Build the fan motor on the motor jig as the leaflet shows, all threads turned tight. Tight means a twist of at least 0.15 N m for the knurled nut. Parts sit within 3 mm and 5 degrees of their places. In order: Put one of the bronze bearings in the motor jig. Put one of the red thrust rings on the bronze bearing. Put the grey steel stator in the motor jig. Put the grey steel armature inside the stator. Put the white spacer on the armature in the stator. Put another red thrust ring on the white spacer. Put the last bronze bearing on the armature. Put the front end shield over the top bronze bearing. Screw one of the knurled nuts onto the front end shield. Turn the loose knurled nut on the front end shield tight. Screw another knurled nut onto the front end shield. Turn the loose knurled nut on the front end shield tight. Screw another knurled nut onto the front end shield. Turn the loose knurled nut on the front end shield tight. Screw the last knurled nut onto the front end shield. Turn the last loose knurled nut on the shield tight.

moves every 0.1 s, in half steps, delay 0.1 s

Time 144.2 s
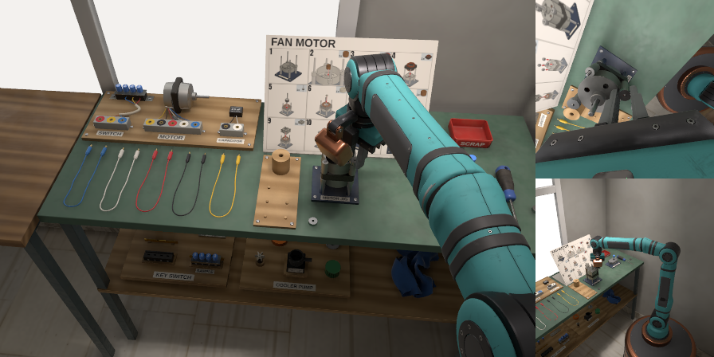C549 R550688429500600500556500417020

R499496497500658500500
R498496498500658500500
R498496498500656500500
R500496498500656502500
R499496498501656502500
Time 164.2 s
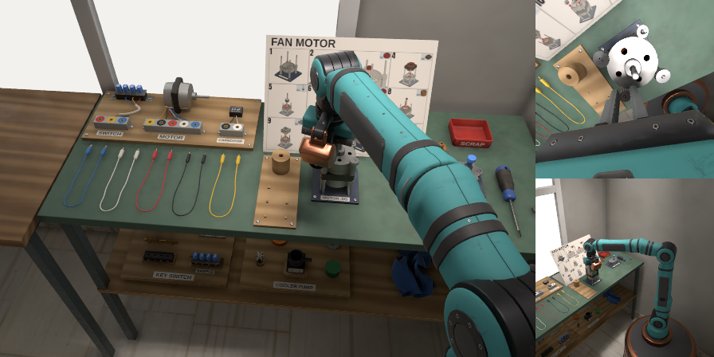C549 R534688430500600500588500452019

R499496498500656500500
R500496497500658500500
R499496497500656500500
R499496497500656500500
R498496498500656500500
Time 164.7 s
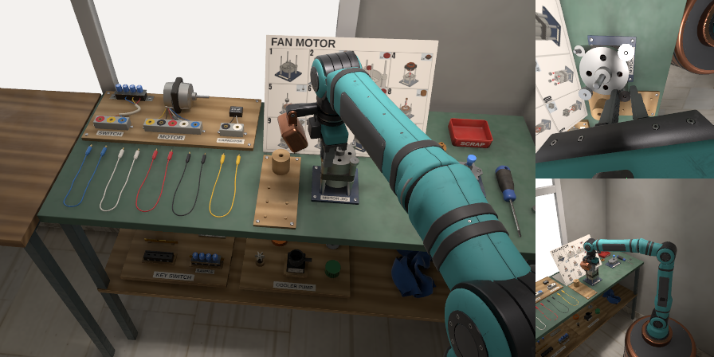C549 R534688430500600500504500400019

R498496498500658500500
R499496498500658500500
R500496500500658500500
R500496500500656500500
R500496500500656500500
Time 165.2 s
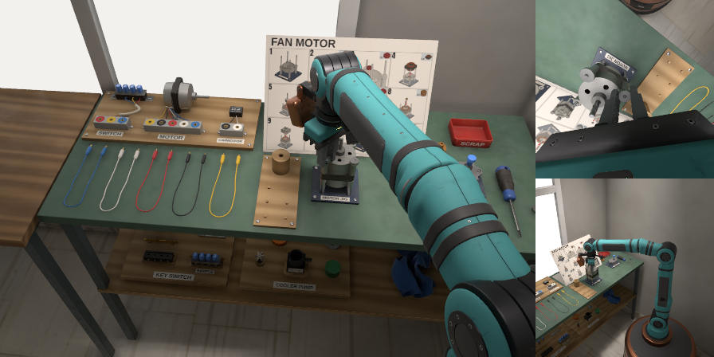C549 R534688430500600500415500447019

R500496500502656501500
R500496500502658500500
R500496500502658500500
R500496500500658500500
R500496500500656500500
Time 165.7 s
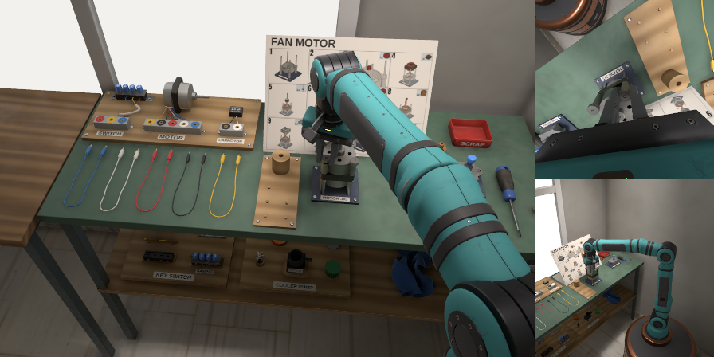C549 R534688430500600500412500547019

R500496500500656500500
R500496500501656499500
R500496500501658498500
R501496498500658500500
R502496498500658500500
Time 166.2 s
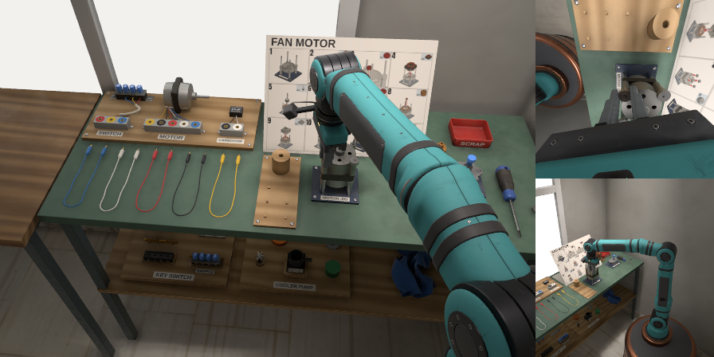C549 R534688430500600500496500600019

R502496498500648500500
R501496498500610500500
R502496499500564500500
hold
hold
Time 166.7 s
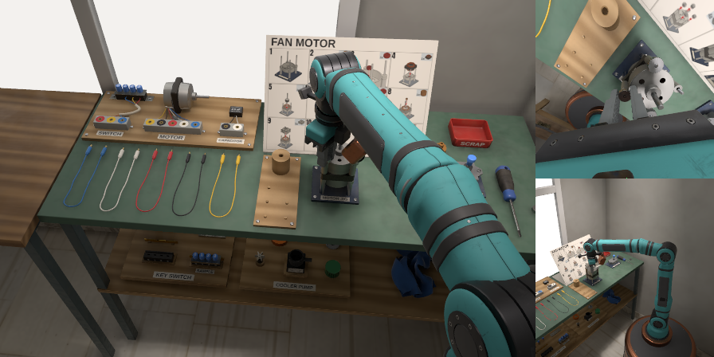C549 R534688430500600500568500574019

hold
hold
R501496499500454500510
R501496499500406500500
R500496497500366500500
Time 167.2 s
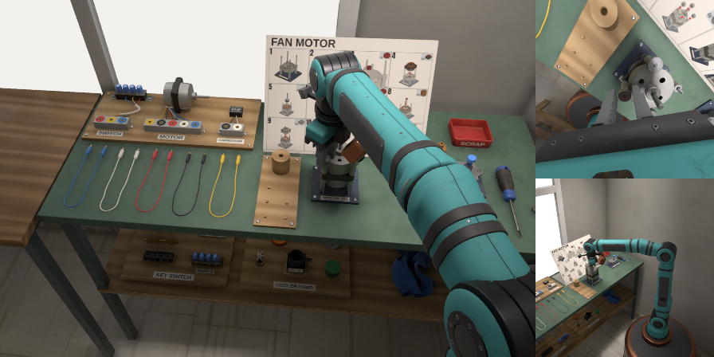C549 R534688430500600500562500578029

R501496497500350500500
R500496496500346500500
R500496498500344500500
R500498498500344500500
R500498498502344500500
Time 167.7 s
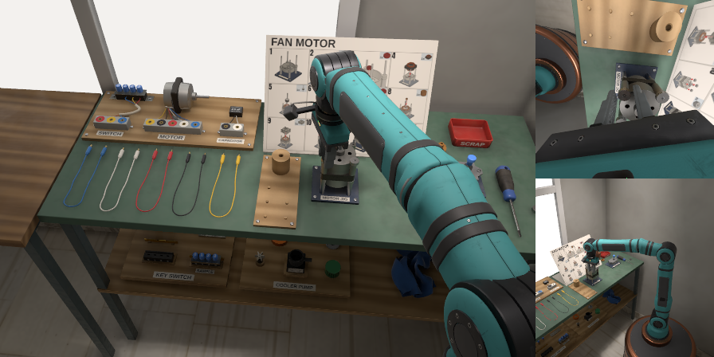C549 R534687430500600500468500595029

R502498496502344501500
R501498496502344501500
R500496497500344500500
R501498497500344500500
R501496497500344500500
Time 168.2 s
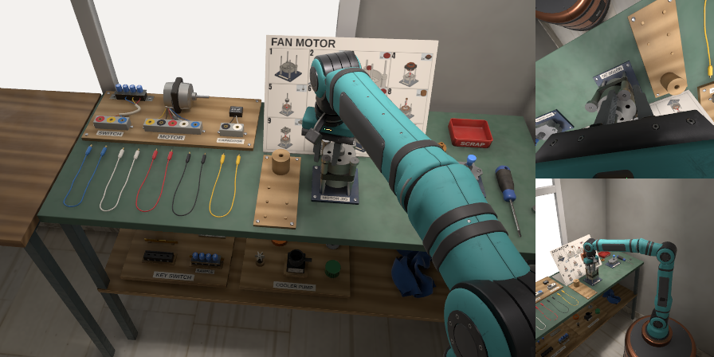C549 R534687430500600500402500520029

R502498498500344500500
R500496498500344500500
R501498498502346501500
R499498497502346501500
R501498496500344500500
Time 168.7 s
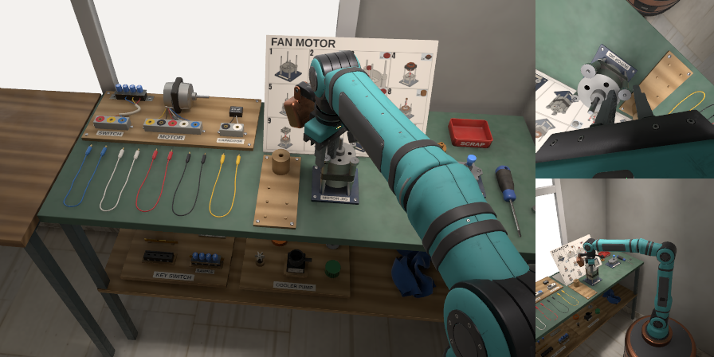C549 R534687431500600500433500425029

R500496497500344500500
R501496497500344500500
R502496498500344500500
R502498498500344500500
R500498498500344500500
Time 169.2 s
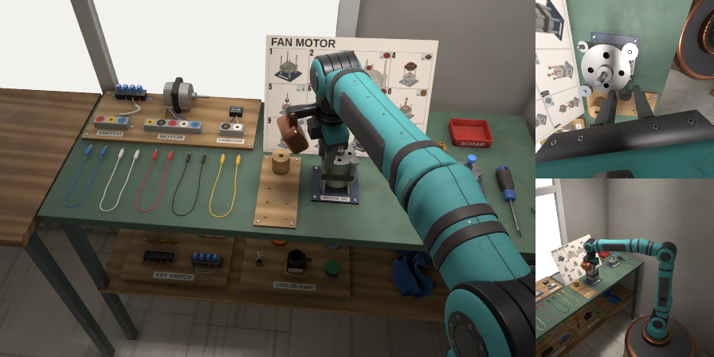C549 R534687430500600500531500405029

R501498498498344499500
R500498497498344499500
R500496497500360500471
R501496497500438500500
R501496497500528500500
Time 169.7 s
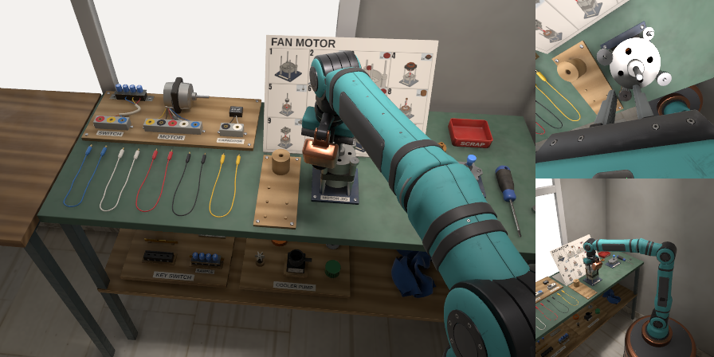C549 R534687430500600500597500476029

R502498498500602500500
R499498498500638500500
R501498497500650500500
R499498498500654500500
R499498499500654500500
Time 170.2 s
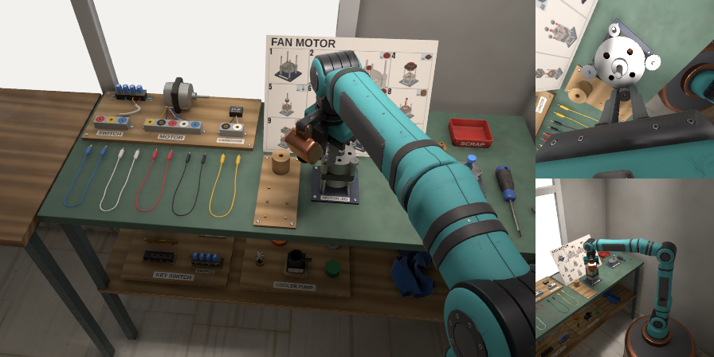C549 R534687430500600500561500421020

R499498497500656500500
R499498497500656500500
R498498498502656500500
R498498498502656500500
R500498500500656500500
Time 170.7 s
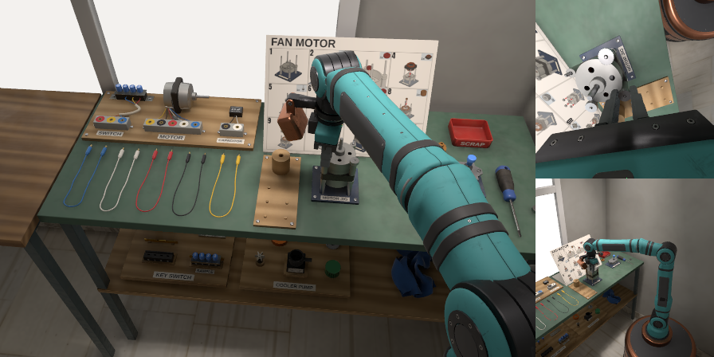C549 R534687430500600500472500404020

R500498500500656500500
R500498500500656500500
R500498500503656500500
R500498500503656499500
R500498500502656499500
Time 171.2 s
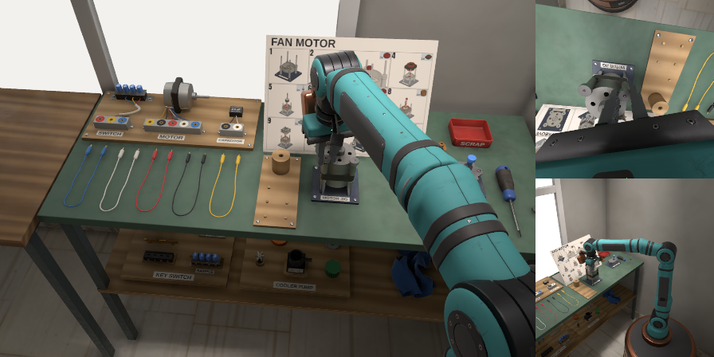C549 R534687430500600499401500486020

R500498500502656498500
R500496500500656500500
R500496500500656500500
R500496500500656500500
R500496500500656500500
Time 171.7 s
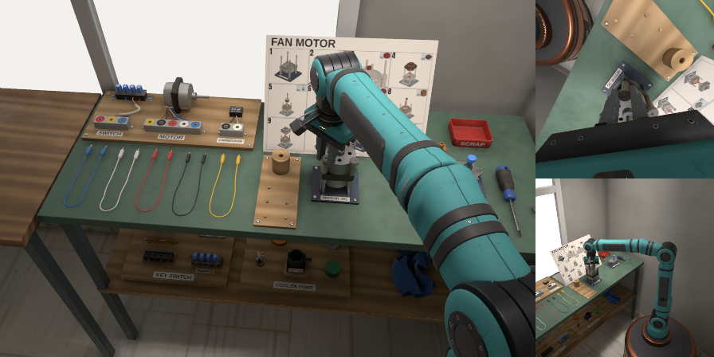C549 R534688430500600500439500579019

R500496500500656500500
R503496499500656500500
R502496498500656500500
R502496498498648500500
R501496498500610500500
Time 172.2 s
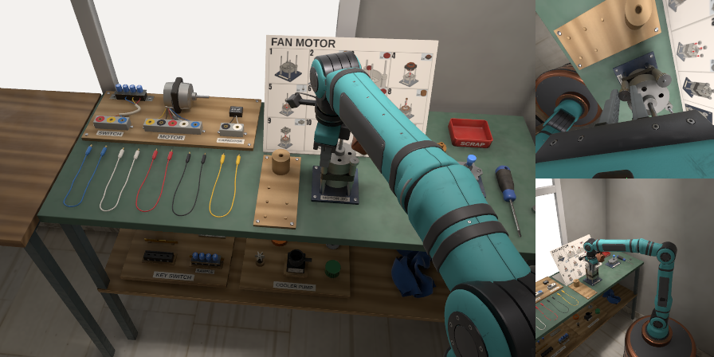C549 R534688430500600500537500593019

hold
hold
hold
hold
hold
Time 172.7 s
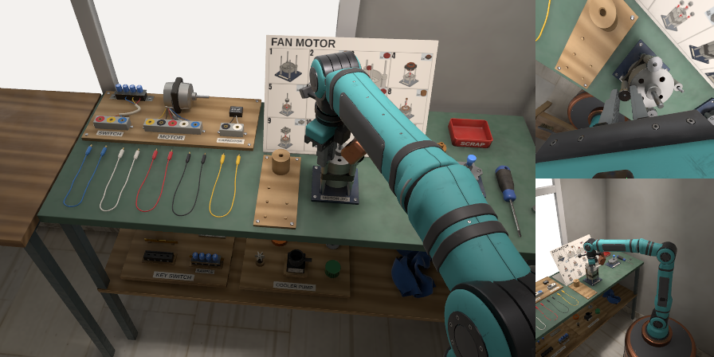C549 R534688430500600500569500573019

R501496499500454500510
R501496499500408500500
R502496499499368498500
R501498497500352500500
R501498497500346500500
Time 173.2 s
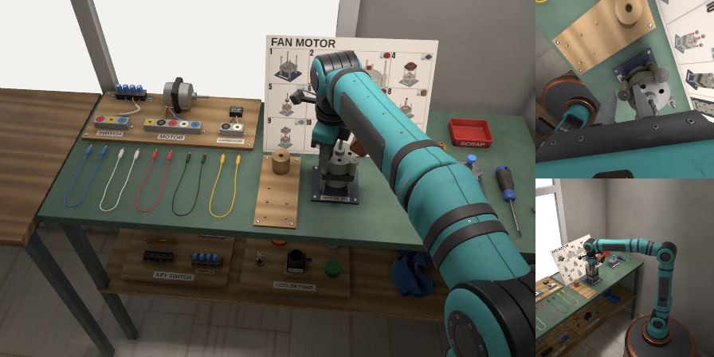C549 R534687431500600500530500596029

R499498496500344500500
R500498496500344500500
R500498498500344500500
R501498498502344501500
R501496498502344501500
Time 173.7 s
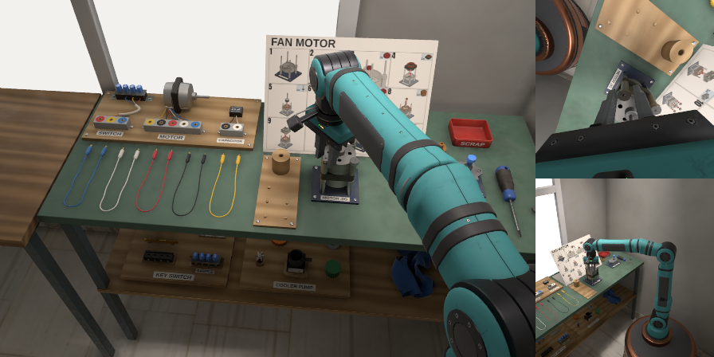C549 R534687430500600499440501580029

R500496497501344501500
R501496497500344500500
R501498497500346500500
R502498498500346500500
R500498496502344500500
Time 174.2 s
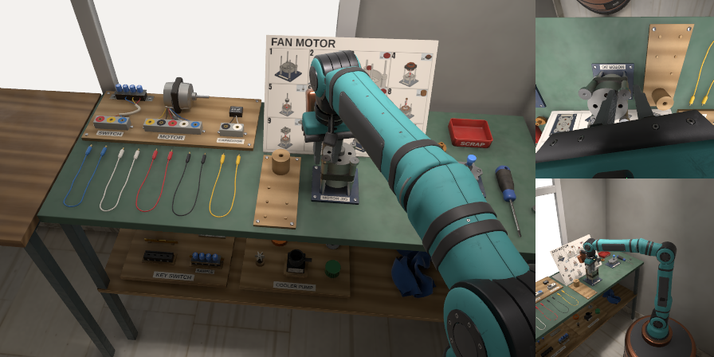C549 R534687430500600500402500479029

R501498496502344501500
R499496497502344501500
R500496497500344500500
R500496497500344500500
R501498497500344500500
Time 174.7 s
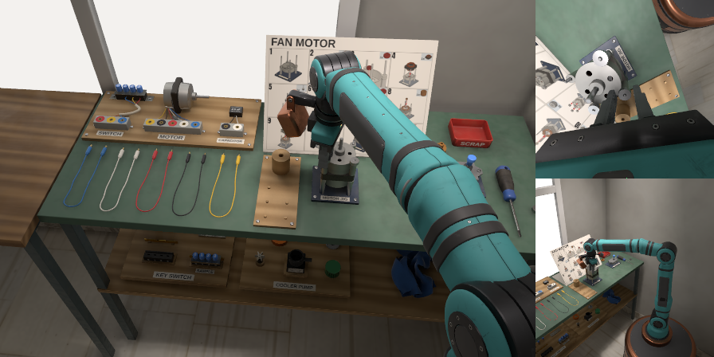C549 R534687430500600500470500405029

R502498498500344500500
R502498498500344500500
R500498498500344500500
R501496498498344499500
R500496497498344499500
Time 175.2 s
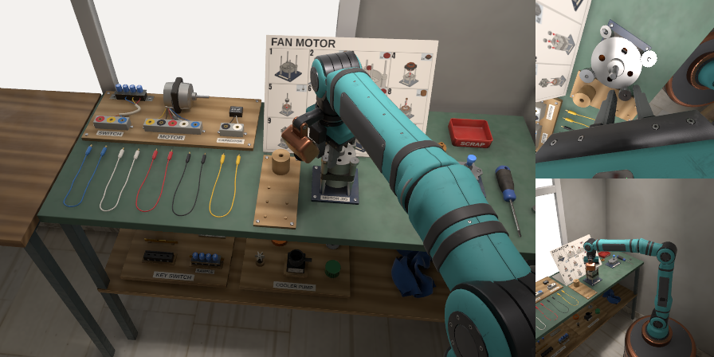C549 R534688430500600500567500426029

R500496497500360500470
R501498497500438500500
R501498497500528500500
R500498498500602500500
R499498498500638500500
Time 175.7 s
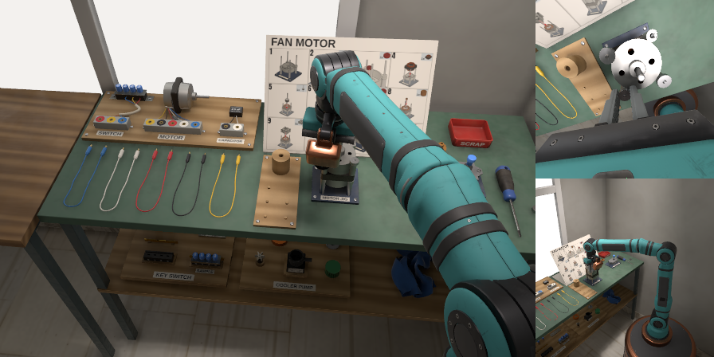C549 R534687430500600500595500468019

R499498498500650500500
R499498498500656500500
R499498499500656500500
R499498497500656500500
R499498497500656500500
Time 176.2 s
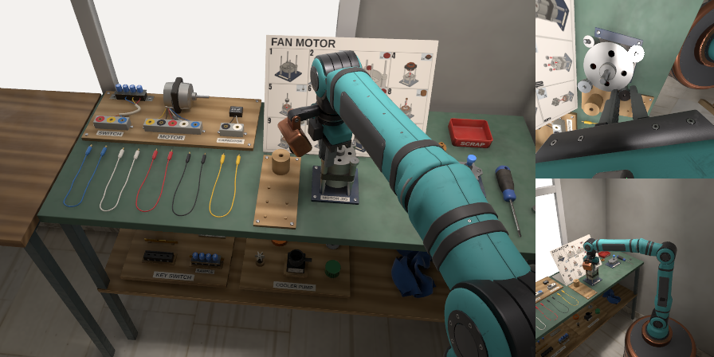C549 R534687430500600500524500403019

R500498498500656500500
R500498498500658500500
R500498500500658500500
R500498500500658500500
R500498500500656500500
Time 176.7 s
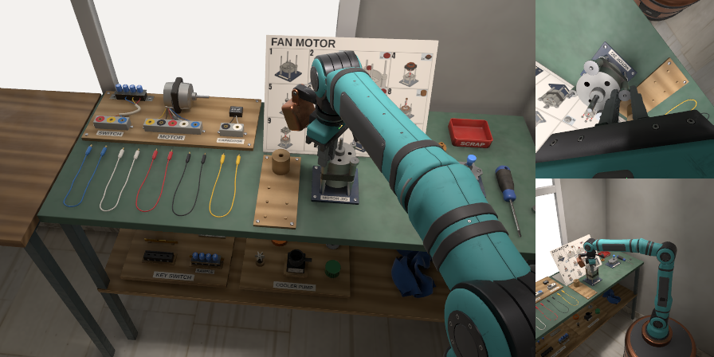C549 R534687430500600499428500431019

R500498500501656498500
R500498500501656498500
R500498500502656499500
R500498498502656500500
R500498498502656500500
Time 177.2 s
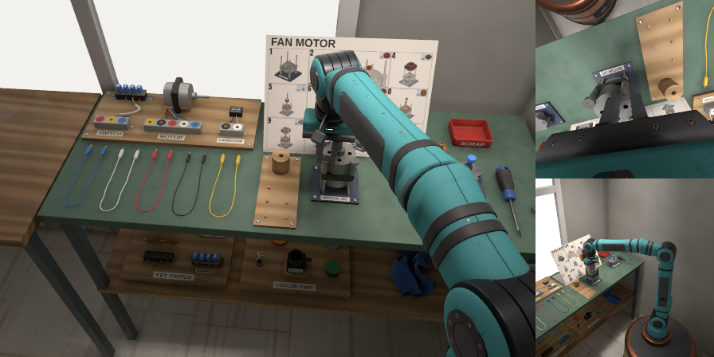C549 R534687430500600500404500527019

R499498498500656500500
R499498498500656500500
R499496499500656500500
R499496497500656500500
R499496497500656500500
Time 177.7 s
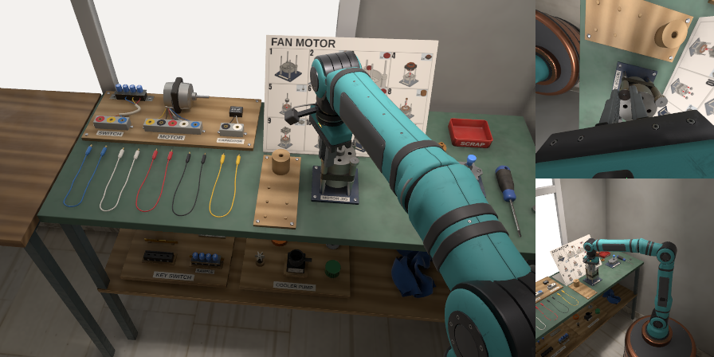C549 R534688430500600500475500597018

R500496498500656500500
R500496498500650500500
R500496500500610500500
R500496500500566500500
hold
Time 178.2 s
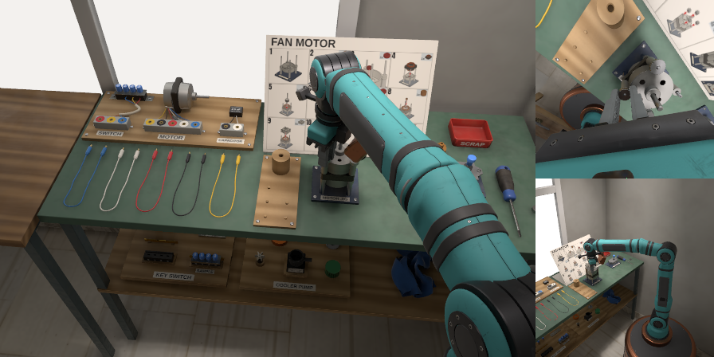C549 R534688430500600500564500577018

hold
hold
hold
R500496500501452501510
R500496500501406501500
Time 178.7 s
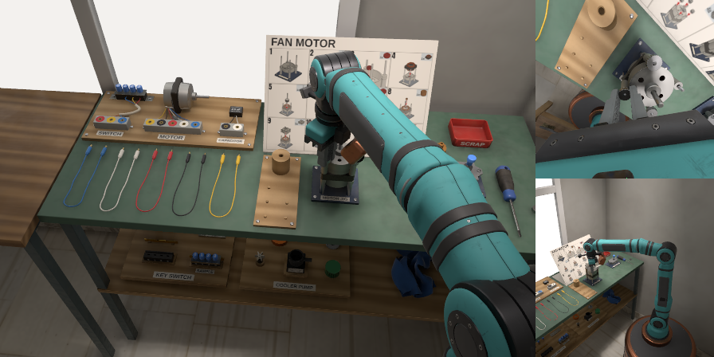C549 R534688430500600500569500572022

R500498497500366500500
R499498496500352500500
R500498496500346500500
R500498498500344500500
R500496498502344500500
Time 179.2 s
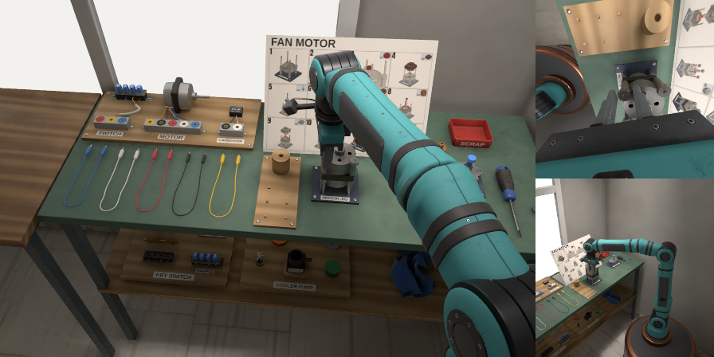C549 R534688430500600500489500599028

R500496498502344500500
R502496496502344501500
R502498497500344500500
R500498497500344500500
R501498497500344500500
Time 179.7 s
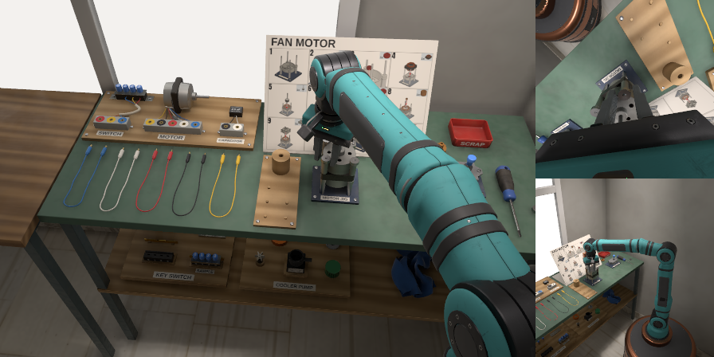C549 R534687430500600500408500540028

R501496497500344500500
R502496498500344500500
R500496498500344502500
R501498498499344502500
R501498498500344500500
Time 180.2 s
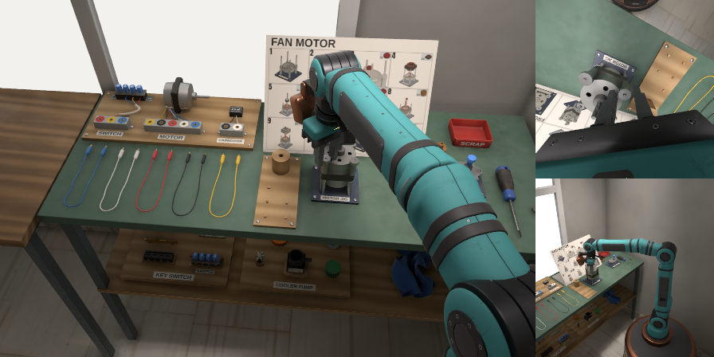C549 R534687430500600500420500441028

R500498497500344500500
R500498497500344500500
R501496497500344500500
R502498498500344502500
R500496498500344500500
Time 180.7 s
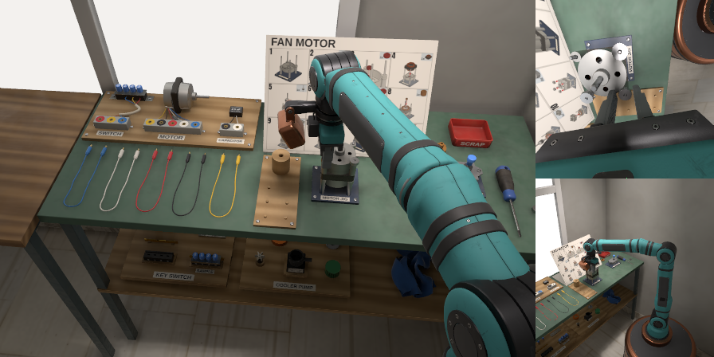C549 R534687430500600500511500401028

R501498496500344500500
R499496497500344500500
R500498497500346500500
R500498497500360500471
R501498497500438500500
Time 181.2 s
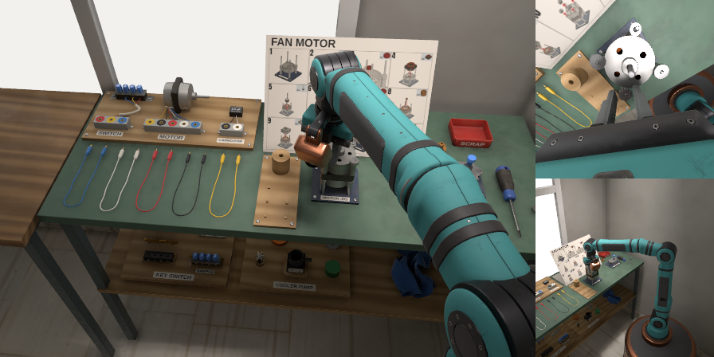C549 R534687430500600500591500460028

R499498498500528500500
R500498498500602500500
R499498498500638500500
R499498498500652500500
R499498498500656500500
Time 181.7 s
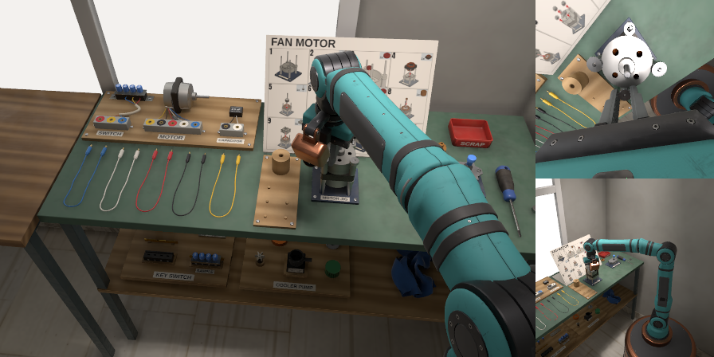C549 R534687430500600500577500436020

R500498497500658500500
R499496497500658500500
R501496498500660500500
R500496498500660500500
R500496498500660500500
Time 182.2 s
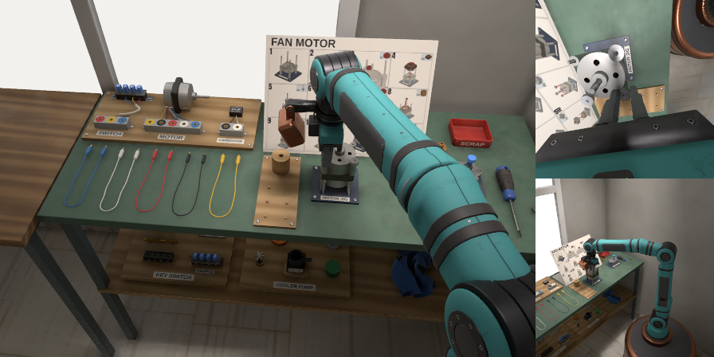C549 R534688430500600500484500401020

R499496498500658500500
R499496498500658500500
R500496500500658500500
R500496500502658501500
R500496500502658501500
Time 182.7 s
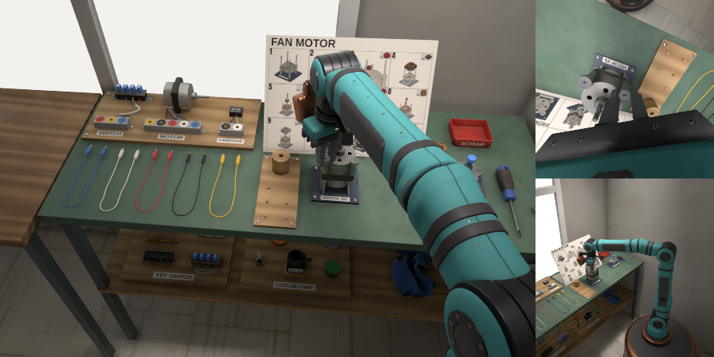C549 R534688430500600499406500465020

R500496500502658501500
R500496500502660500500
R500496500502660500500
R500496500502660499500
R500496500500658500500
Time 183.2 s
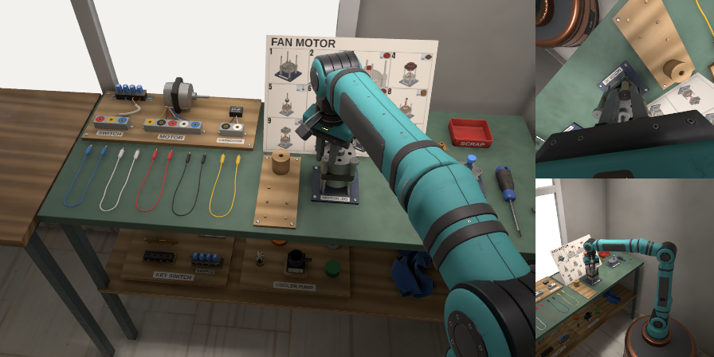C549 R534688430500600500423500564020

R500496500500658500500
R500496500500658500500
R501496498500658500500
R500496498500658500500
R500496498500652500500
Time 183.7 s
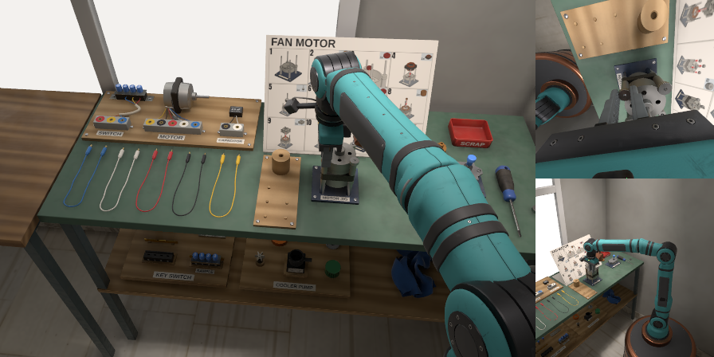C549 R534688430500600500516500599020

R501496498500612500500
R502496499500566500500
hold
hold
hold
